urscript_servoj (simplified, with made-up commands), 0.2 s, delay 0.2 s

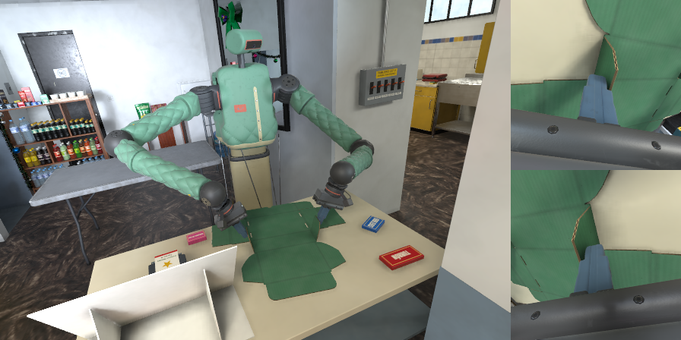R joints 79 44 -98 95 98 -56 46, 806 -139 60, 0 42 -91, 0 -91 -42, 0. L joints 44 36 -46 95 73 -86 42, 806 155 61, 0 -42 -91, 0 -91 42, 0. Torso joints 844. Base. Camera 1653 -169 676, -91 10 -39, 15 98 -10
right: servoj([1.3846, 0.7653, -1.7173, 1.6646, 1.7096, -0.9695, 0.7967])
right: rq_move(255)
left: servoj([0.7612, 0.6281, -0.7980, 1.6643, 1.2722, -1.5067, 0.7329])
left: rq_move(255)
set_torso([0.844])
set_base([0.000, 0.000, 0.0000])

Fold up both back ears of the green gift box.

right: servoj([1.3900, 0.6987, -1.7355, 1.6550, 1.6800, -0.9529, 0.8637])
left: servoj([0.7724, 0.5708, -0.8301, 1.6606, 1.2236, -1.5043, 0.7807])
set_base([0.000, 0.000, -0.0002])
